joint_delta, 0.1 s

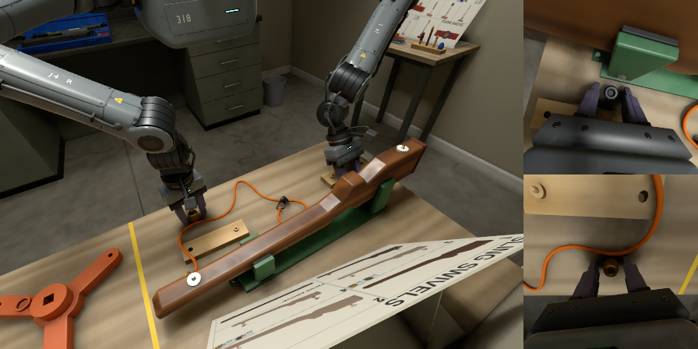R joints 88 44 -126 115 -56 -15 -33, 363 -233 19, 0 0 -100, 17 -98 0, 44. L joints 84 36 -125 107 -39 -45 -27, 502 192 22, 53 3 -85, 6 -100 0, 40. Torso joints 587. Camera 813 -254 528, -65 33 -68, 50 87 -5

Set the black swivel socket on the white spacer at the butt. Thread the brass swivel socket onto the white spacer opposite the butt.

R500500500500500500500460 L500500500500500500500460
